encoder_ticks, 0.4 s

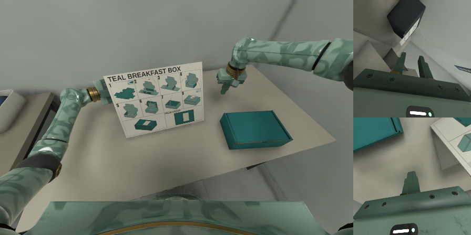R joints 105 33 -112 73 121 -81 63, 608 -238 140, 10 1 -99, 1 100 1, 0. L joints 37 32 -9 69 122 -70 -122, 635 275 140, 59 -78 -22, 45 8 89, 33. Torso joints 305. Base. Head 0 54. Camera 152 0 550, 58 0 -81, 0 -100 0
3241,2421,768,2883,3421,1125,2762,0,2465,2407,1950,2835,3441,1253,664,33,305,0,0,2048,2048,2668

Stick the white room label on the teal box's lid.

3240,2421,768,2882,3421,1126,2761,0,2553,2341,1922,2714,3410,1253,624,33,305,0,0,2048,2048,2668
